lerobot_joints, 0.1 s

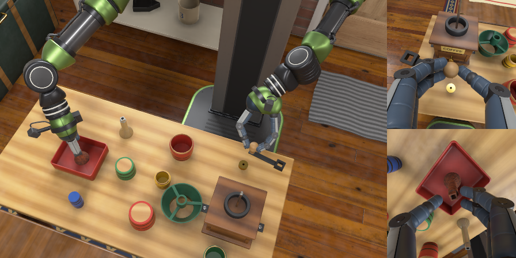R joints 23 21 50 42 -63 93, 575 -361 97, -1 -1 -100, -68 -73 1, 27, tips 0 -23 145, 12 22 147, -12 21 147. L joints -17 -24 95 62 -26 46, 444 105 155, 77 6 -64, 8 -100 0, 15, tips 0 17 144, 12 -15 146, -12 -16 145. Torso joints 840. Base. Camera 927 78 990, -49 -14 -86, -32 95 3
{"right_j1.pos": 22.9, "right_j2.pos": 21.5, "right_j3.pos": 50.0, "right_j4.pos": 41.8, "right_j5.pos": -63.1, "right_j6.pos": 93.4, "right_grip.pos": 21, "right_thumb_x.pos": 0.0, "right_thumb_y.pos": -22.7, "right_thumb_z.pos": 145.2, "right_index_x.pos": 11.5, "right_index_y.pos": 21.5, "right_index_z.pos": 146.5, "right_middle_x.pos": -11.5, "right_middle_y.pos": 21.4, "right_middle_z.pos": 146.8, "left_j1.pos": -17.2, "left_j2.pos": -24.0, "left_j3.pos": 95.2, "left_j4.pos": 61.7, "left_j5.pos": -25.8, "left_j6.pos": 45.7, "left_grip.pos": 12, "left_thumb_x.pos": 0.0, "left_thumb_y.pos": 17.0, "left_thumb_z.pos": 144.4, "left_index_x.pos": 11.5, "left_index_y.pos": -14.9, "left_index_z.pos": 145.7, "left_middle_x.pos": -11.5, "left_middle_y.pos": -15.6, "left_middle_z.pos": 145.5, "t1.pos": 839.7, "forward.pos": 0.0, "left.pos": 0.0, "turn_left.pos": 0.0}

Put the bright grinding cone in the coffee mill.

{"right_j1.pos": 22.2, "right_j2.pos": 14.1, "right_j3.pos": 66.4, "right_j4.pos": 39.0, "right_j5.pos": -69.0, "right_j6.pos": 101.0, "right_grip.pos": 21, "right_thumb_x.pos": 0.0, "right_thumb_y.pos": -21.7, "right_thumb_z.pos": 145.2, "right_index_x.pos": 11.5, "right_index_y.pos": 22.4, "right_index_z.pos": 146.5, "right_middle_x.pos": -11.5, "right_middle_y.pos": 21.9, "right_middle_z.pos": 146.7, "left_j1.pos": -17.2, "left_j2.pos": -24.1, "left_j3.pos": 95.3, "left_j4.pos": 61.6, "left_j5.pos": -25.8, "left_j6.pos": 45.7, "left_grip.pos": 0, "left_thumb_x.pos": 0.0, "left_thumb_y.pos": 1.6, "left_thumb_z.pos": 138.2, "left_index_x.pos": 11.5, "left_index_y.pos": -1.3, "left_index_z.pos": 140.0, "left_middle_x.pos": -11.5, "left_middle_y.pos": -3.8, "left_middle_z.pos": 141.1, "t1.pos": 839.7, "forward.pos": 0.0, "left.pos": 0.1, "turn_left.pos": 0.0}
